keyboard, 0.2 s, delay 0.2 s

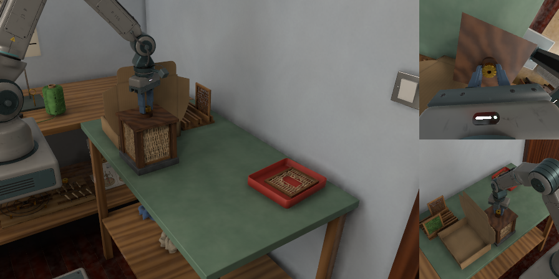R -207 508 1211, 0 100 1, -50 1 -87, 31. Base. Camera 720, 1 46 89, 100 -3 0

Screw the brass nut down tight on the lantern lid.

> z11
